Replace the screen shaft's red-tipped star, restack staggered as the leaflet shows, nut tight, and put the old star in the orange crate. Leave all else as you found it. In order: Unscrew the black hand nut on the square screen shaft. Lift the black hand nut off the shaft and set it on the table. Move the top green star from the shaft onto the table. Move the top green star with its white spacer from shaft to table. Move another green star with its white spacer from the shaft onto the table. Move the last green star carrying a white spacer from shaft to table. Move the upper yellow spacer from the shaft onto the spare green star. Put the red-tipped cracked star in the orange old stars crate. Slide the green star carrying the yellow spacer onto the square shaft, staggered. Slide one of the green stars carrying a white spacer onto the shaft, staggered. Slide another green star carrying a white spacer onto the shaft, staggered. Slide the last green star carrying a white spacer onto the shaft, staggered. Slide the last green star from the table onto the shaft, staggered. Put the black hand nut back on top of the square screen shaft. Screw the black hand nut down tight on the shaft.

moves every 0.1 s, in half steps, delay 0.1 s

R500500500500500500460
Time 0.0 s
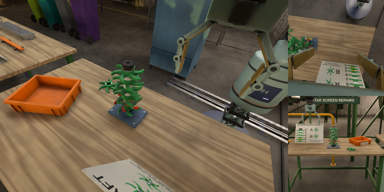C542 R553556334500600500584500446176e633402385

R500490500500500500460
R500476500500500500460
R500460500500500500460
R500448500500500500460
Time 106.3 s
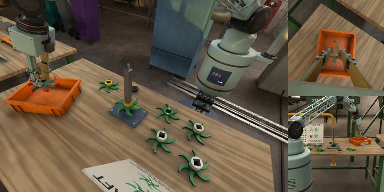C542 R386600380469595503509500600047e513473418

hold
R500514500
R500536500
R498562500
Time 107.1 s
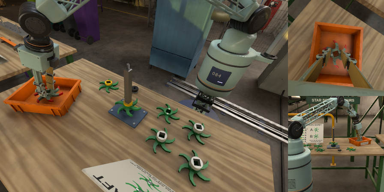C542 R385619380470595503510500600047e509485416

R500530500
R500516500
hold
R502502500
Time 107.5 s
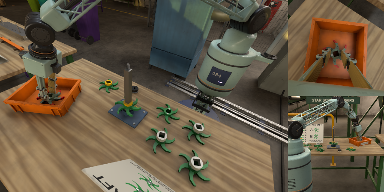C542 R385623380469595503509500600047e509488416

hold
R502502500500500500500
hold
hold
R498502500500500500524
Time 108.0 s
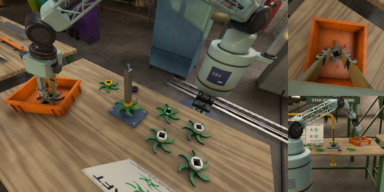C542 R385623380469595503509500600047e509487415

hold
hold
hold
hold
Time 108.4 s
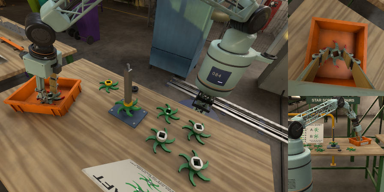C542 R385623380469595503509500600071e509488415

hold
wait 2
R500474500
R502446500
R508418503500504500500
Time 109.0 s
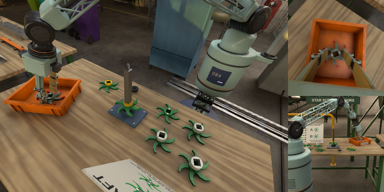C542 R385618380469595503509500600071e510484416

R514412507500508498500
R533430518500518498500
R550456527500528498500
R558482530502534498500
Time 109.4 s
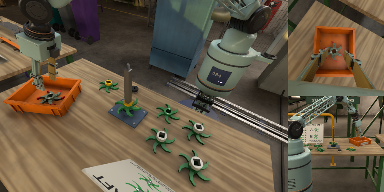C542 R392603384469595506522501598071e516468417

R560494530502534496500
R560500530502534496500
R560500534502536496500
R560500532502536496500
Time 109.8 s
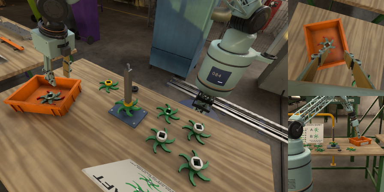C542 R405602391471595513546502589071e521458417

R560502532502534496500
R560502532502534496500
R560502534502534494500
R560504534502536494500
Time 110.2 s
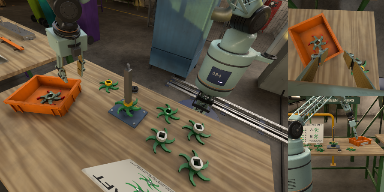C542 R418602398476595520567502574071e526451418

R560506532502536496500
R558510530500534496500
R558512530500534496500
R558514532502534496500
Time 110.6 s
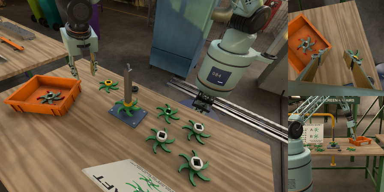C542 R432604405482595524584502554071e528446419

R558518530502534496500
R558520530500536496500
R556522530500536496500
R554524530500534496500
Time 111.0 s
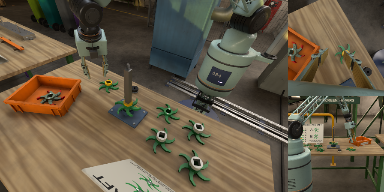C542 R444608411489596528595502530071e530443420

R554524530500532496500
R544518525500526496500
R531514516500518496500
R516508507502510496500
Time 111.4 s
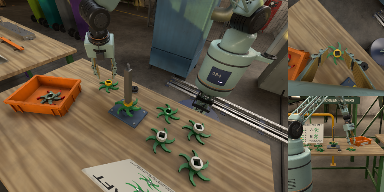C542 R454612416496596529599501511071e530442421

R504504502
hold
hold
hold
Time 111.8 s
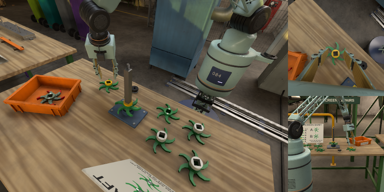C542 R454612416497595530599500510071e529443421

hold
hold
R500518500
R500534502498500500500
R500542502
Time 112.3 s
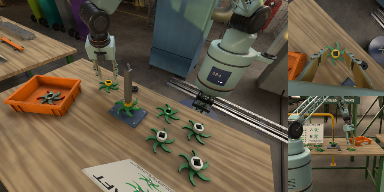C542 R454616416498596529599499510071e528446421

R502536502
R500534498
R500528500
R500516500500500502500
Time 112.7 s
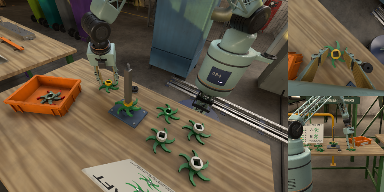C542 R454624417498596529600499510071e525451420

hold
hold
R500500500500500500460
R500500500500500500460
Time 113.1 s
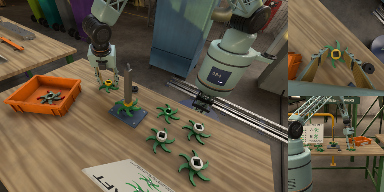C542 R454624417497596529600500510070e525451419

R500500500500500500460
R500500500500500500467
hold
hold
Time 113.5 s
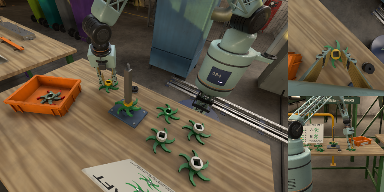C542 R454624417497596529600500510046e525451419

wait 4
R500476500
R502450500
R504422498
R505408492500496498500
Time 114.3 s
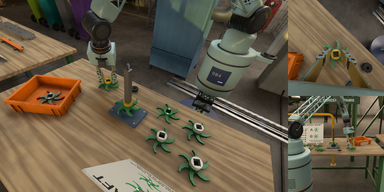C542 R455617417496596529599501510046e529444421

R511402481500490498500
R518406471502486498500
R524410466502484498500
R527410462502482498500
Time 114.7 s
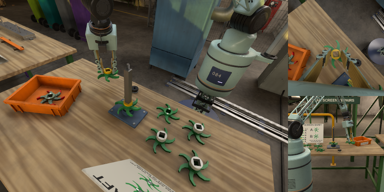C542 R458596412494596528598501519046e541430421

R527410460500480498500
R525412460500480498500
R525414462500482496500
R527412460500482496500
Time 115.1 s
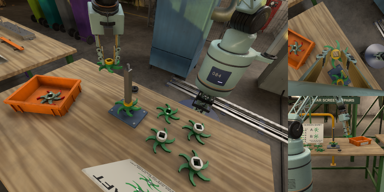C542 R464577403489596527594501534046e554417421

R527410460500480498500
R527412460502480498500
R531420454502480498500
R536428444500480498500
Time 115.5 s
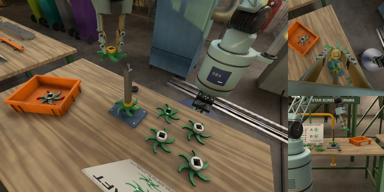C542 R470557394485596526588501548046e567407421

R544442435500478498500
R549462427500478498500
R554482419500478498500
R554494419500480498500
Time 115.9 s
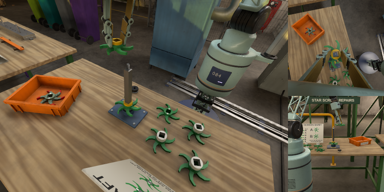C542 R480546379481595524578500562046e578402416

R547508431498484498500
R536516446498488498500
R520526469496492498500
R509530487
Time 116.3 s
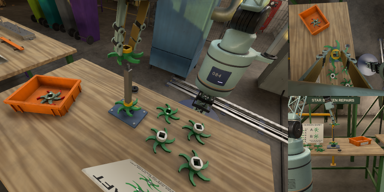C542 R489548365479595522571499571046e582403410

R500520498
R500506500498500500500
R500498502
hold
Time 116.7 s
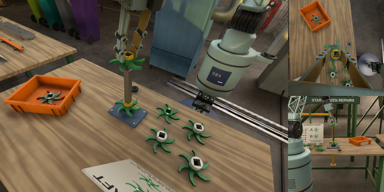C542 R490552365479596520570500571046e581403410

hold
hold
R500518500
R500536500
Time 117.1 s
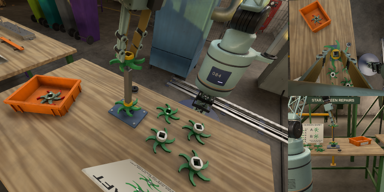C542 R490553365479596520570500571046e580404410

R500540500
R502530500
R502524500
R500522500
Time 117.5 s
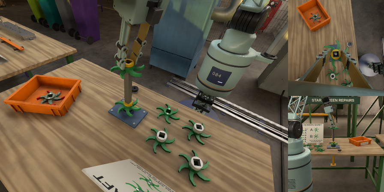C542 R490560365479596521570500571046e578406407

R500520500
R500520500
R500520500
R500522500
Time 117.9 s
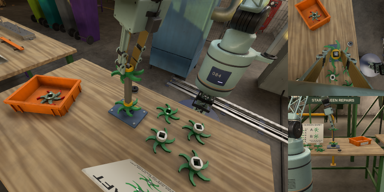C542 R490565365479596521570500571046e576408406

R500532500
R500546500
R500558500
R500564500
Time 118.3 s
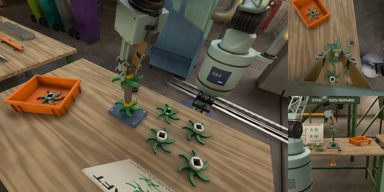C542 R490575365480596521570500571046e572412403

R500568500
R500566498
R500566500
R500568500
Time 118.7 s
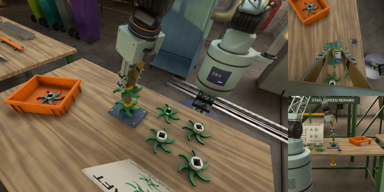C542 R490590365480596521570499571046e566420397

R500562500
R500554500
R500540500
R500526500
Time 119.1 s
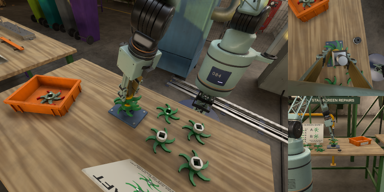C542 R490602365479596521570499571046e561427393

hold
R500502500
hold
hold
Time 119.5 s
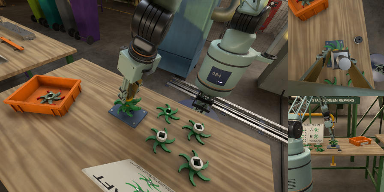C542 R490603365479596521570500571046e561427393

R500502500500500500524
hold
hold
hold
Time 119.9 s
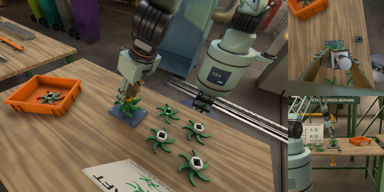C542 R490604365479596521570500571070e561428393

hold
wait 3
R500474500
R500446500
R502418500
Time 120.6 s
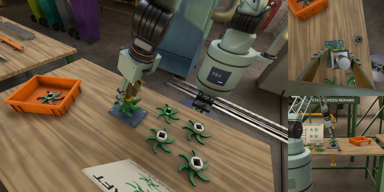C542 R490600365479596520570500571070e563424395

R498406500
R500398500
R500396500
R498398500
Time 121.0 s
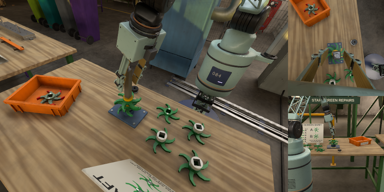C542 R490579365478596520570501571070e572412403

R500396500
R500396498
R504400496502500498500
R526424478500498496500
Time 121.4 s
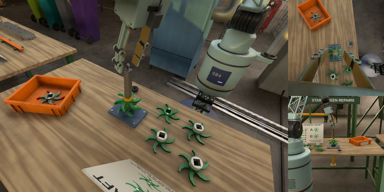C542 R490556365479596520570501572070e581403410

R549452455498496496500
R566486438498494494500
R575510433496494494500
R573534433497494492500
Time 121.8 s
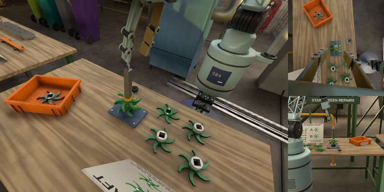C542 R502547354481597517567501574070e589400408

R572546437495492492500
R566560440493492491500
R562566446493494491500
R560570448493494491500
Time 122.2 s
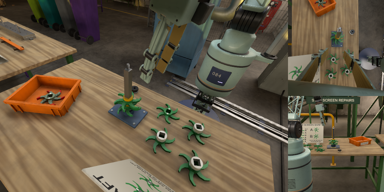C542 R517558341484598513563500577070e591403399

R560572446493492491500
R560568448493492491500
R560572448493494491500
R560572448493492491500
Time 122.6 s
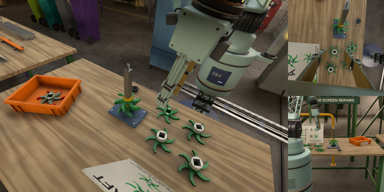C542 R530573329488599510559499581070e592409389

R560570446493492491500
R560570446493494491500
R560570448493494491500
R560572448493492491500
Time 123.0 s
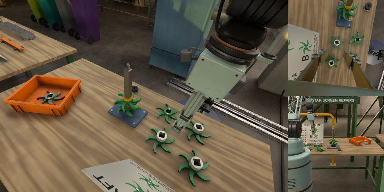C542 R543588318492600506555499583070e593417377

R560572448493492491500
R560570448493494491500
R555568452493494491500
R543560463492494493500
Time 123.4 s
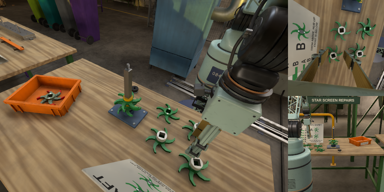C542 R556603307497600503551499586070e594427366

R524546478494496496500
R511524491
hold
hold
